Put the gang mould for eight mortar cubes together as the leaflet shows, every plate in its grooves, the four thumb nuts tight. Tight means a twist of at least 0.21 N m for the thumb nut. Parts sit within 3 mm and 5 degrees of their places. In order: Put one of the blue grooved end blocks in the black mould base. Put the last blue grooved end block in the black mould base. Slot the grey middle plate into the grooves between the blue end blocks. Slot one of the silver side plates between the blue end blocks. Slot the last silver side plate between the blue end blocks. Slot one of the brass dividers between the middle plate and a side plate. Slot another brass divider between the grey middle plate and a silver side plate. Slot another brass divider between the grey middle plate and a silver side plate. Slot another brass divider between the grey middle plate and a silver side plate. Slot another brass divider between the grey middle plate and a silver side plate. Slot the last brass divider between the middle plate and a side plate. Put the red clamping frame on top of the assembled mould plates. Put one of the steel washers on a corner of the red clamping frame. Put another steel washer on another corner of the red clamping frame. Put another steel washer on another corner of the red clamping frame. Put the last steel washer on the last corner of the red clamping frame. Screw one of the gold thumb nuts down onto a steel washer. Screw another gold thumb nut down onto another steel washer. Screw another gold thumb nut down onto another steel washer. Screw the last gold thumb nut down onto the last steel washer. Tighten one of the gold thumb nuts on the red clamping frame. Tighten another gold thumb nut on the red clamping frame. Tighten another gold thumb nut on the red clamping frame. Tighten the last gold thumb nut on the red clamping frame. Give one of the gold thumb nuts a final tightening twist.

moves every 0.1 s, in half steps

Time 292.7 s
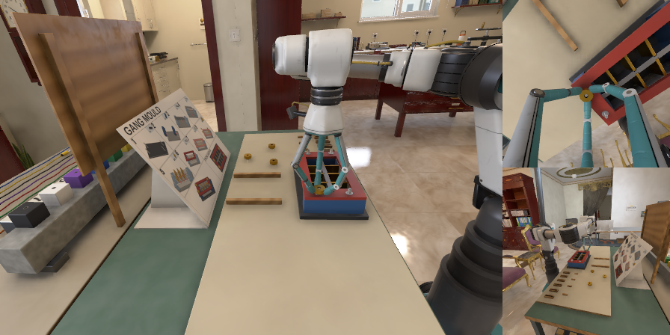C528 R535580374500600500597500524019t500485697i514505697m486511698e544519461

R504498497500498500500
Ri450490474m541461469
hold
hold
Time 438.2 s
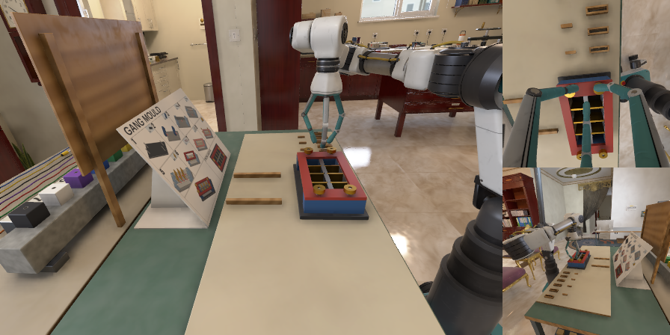C528 R549573428501600500578499437036t500476699i521512699m479513699e589523502

R446510502499462502500
R463520500501468503500
R480528498501478503500
R492528498
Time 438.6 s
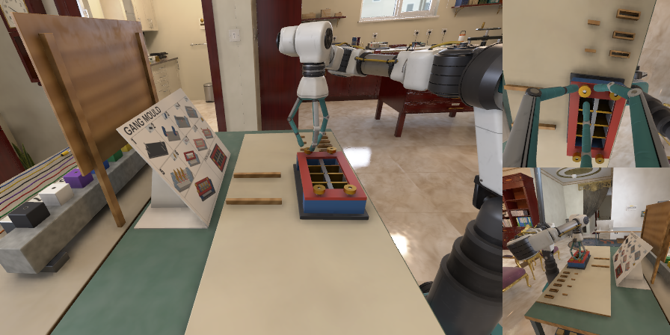C528 R541576428500600500588500453037t500475699i521512699m478513699e586525501

R499520497
R503510499
hold
hold
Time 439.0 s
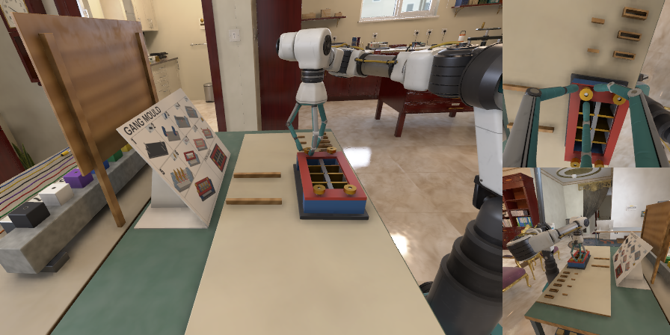C528 R540579428500600500589500455037t500475699i521512699m478513699e587525501

hold
Rt500501500i498499500m502499500
R501500498t500507500i493497500m507496500
Rt500511500i490495500m510494500
Rt500502500i499500500m501499500
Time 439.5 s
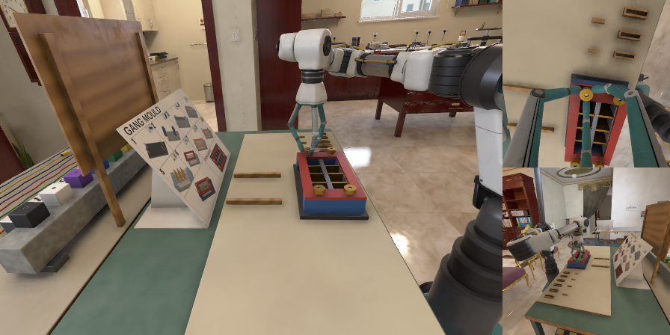C528 R540579428500600500589500455024t500483699i516509700m483510700e587525501

Rt500506497i489493495m512493495
Rt500519492i473484487m528483487
Rt500532486i459476477m542475476
Rt500534484i455474473m546473472
Rt500535483i454473472m546471471
Rt500528488i462477479m538475479
Rt500522492i468480484m531477484
hold
Rm531476483
Rt500527489i463477480m536474480
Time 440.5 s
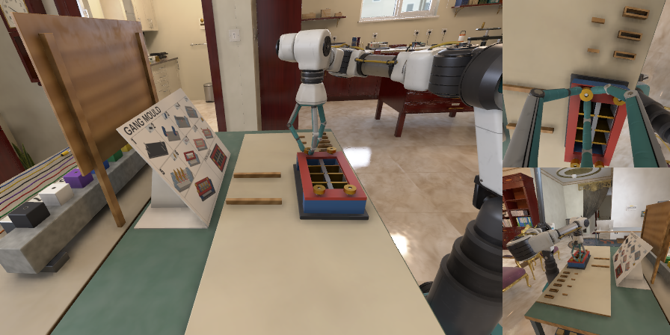C528 R540579428500600500589500455020t500484697i514509698m486510698e587526501

R503496499500508500500t500525490i465479482m533475482
R501496498500518500500t500529488i461476478m538473478
R501496498500524500500t500533485i457474474m542470474
R501496498500526500500t500535484i454473472m544468472
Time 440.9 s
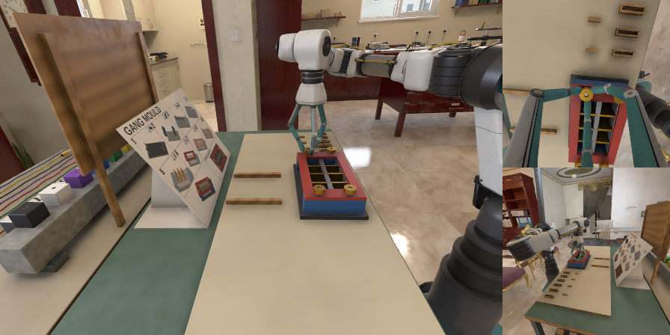C528 R540579428500600500586500448020t500484697i514508698m487511698e587526501

R503496499500528500500i453474472m542467472
R503496499500528500500
R503496499502528501500i452476471m540465472
R503496499502526501500i451477471m539465473
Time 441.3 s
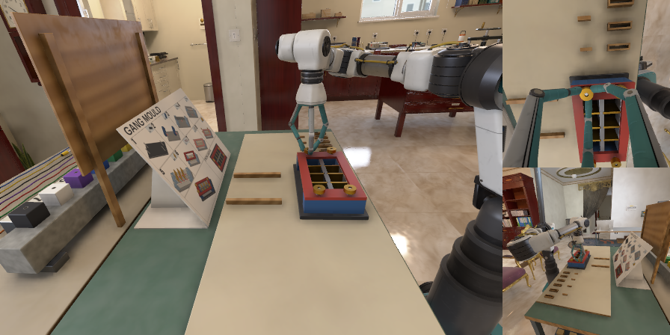C528 R540580428500600500577500436020t500484697i516506698m490512698e587526501

R503496499502522501500m538464473
R504496500500518500500i450478471m537463473
R504496500500514500500
R503496499500512500500i450479471m536462473
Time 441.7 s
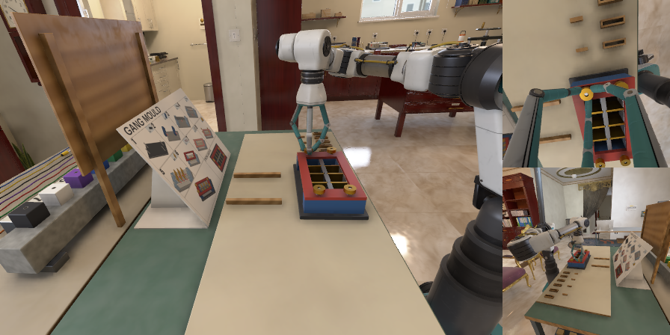C528 R540580428500600500570500428020t500484697i516506698m489512698e587526501

R503496499500510500500
R503496499500510500500m536461473
R503496499500510500500
R503496499500512500500t501535484i449480471m535460473
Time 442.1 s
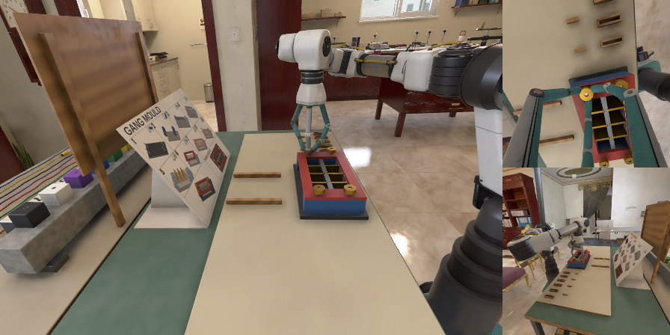C528 R540580428500600500566500425020t500484697i516506698m489512698e586526501

R503496499500512500500e509492505
R503496499500512500500t501535484i449481471m535459472
R503498499500498500500
R503498499500496500500t501535484m535458472
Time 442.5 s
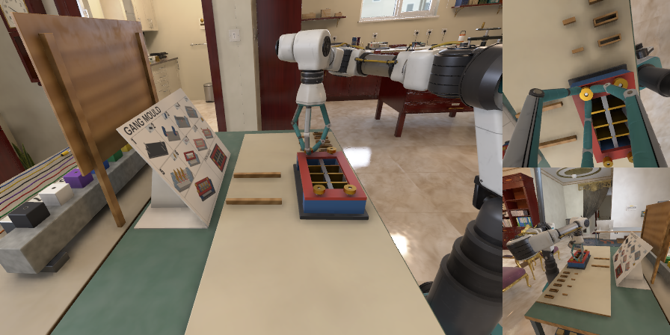C528 R540580428501600500563499422020t500483697i515506698m489511698e587525501

hold
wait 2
R502496501t501529488i460482479m532467478
Rt500511496i483494494m512487494
Rt500499500i500500501m499500500
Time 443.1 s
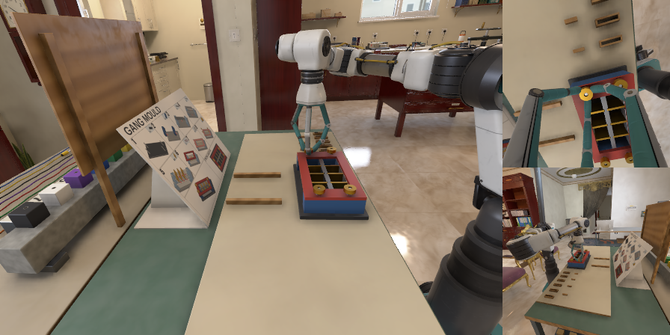C528 R540579428501600500565499424022t500483697i515507698m487511698e587525501

R502496501t500499500i501501500m499500500
Rt500498500i501501500m499500500
Rt500498500i501501499m499499500
Rt500498500i501501500
Rt500499500m499499499
R501484498t500497501i505503501m494501500
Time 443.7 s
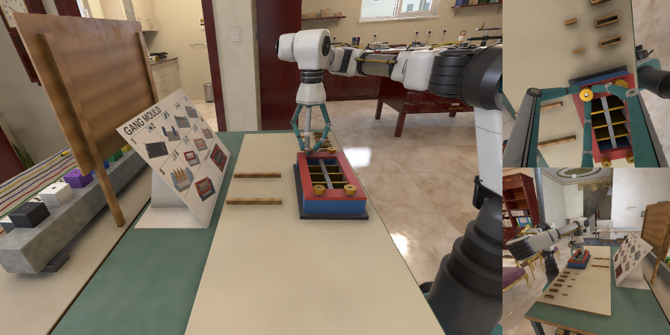C528 R540579428501600500564499423028t500479697i518509698m484513699e587525501

R501464498t500496501i505504500m492501500
R502434497t500495502i504504501m493501501
R504408497i502503501m497500501
R504394497t500498501
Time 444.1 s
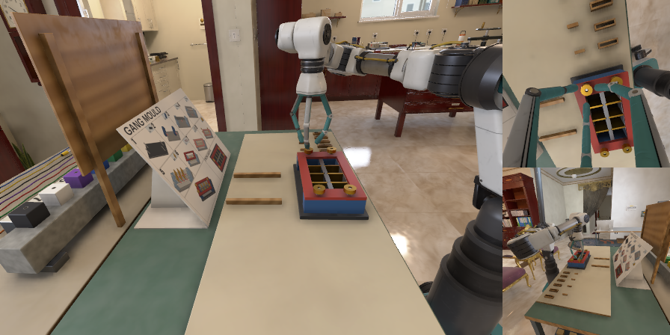C528 R540571428500600500564499423041t500474699i523513699m476514699e585523500

R504394497t500499500
R504408497
R502428497
R504450497
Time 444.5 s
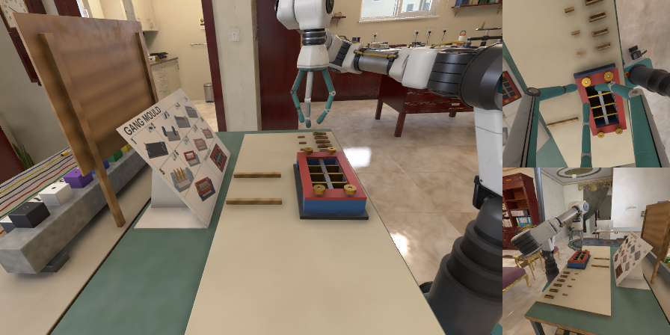C528 R540555428500600499564499423042t500473699i523514700m476514700e581519498

hold
hold
hold
hold
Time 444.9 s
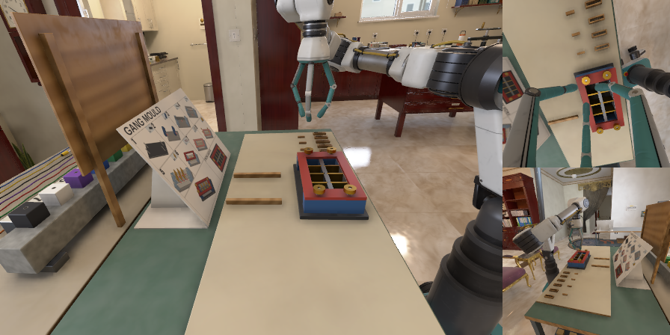C528 R540552428501600500564499423042t500473699i523514700m476514700e580518497

hold
hold
hold
hold
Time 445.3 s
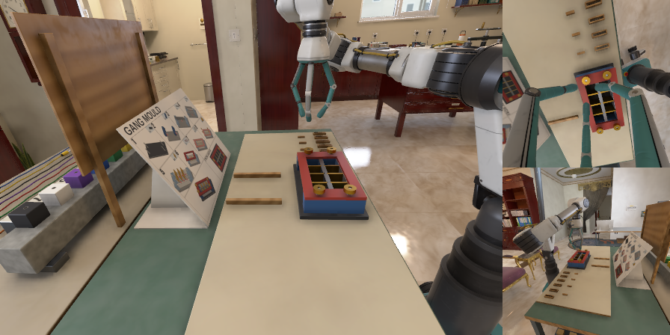C528 R540552428501600500564499423042t500473699i523514700m476514700e580518497

hold
hold
hold
hold
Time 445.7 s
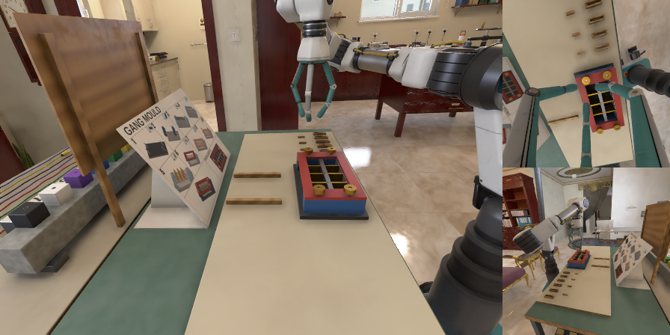C528 R540552428501600500564499423042t500473699i523514700m476514700e580518497

done
